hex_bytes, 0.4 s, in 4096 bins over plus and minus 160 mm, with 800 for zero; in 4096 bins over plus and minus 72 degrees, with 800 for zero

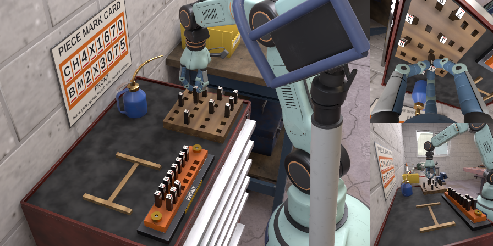R 17 812 1170, 0 100 1, -40 1 -92, 10, tips 0 -12 146, 13 6 146, -13 6 146. Base. Camera 933, -1 64 77, 100 2 0

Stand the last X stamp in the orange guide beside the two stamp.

8AFA6259C800800800FFF800800800800800800800800800800800800
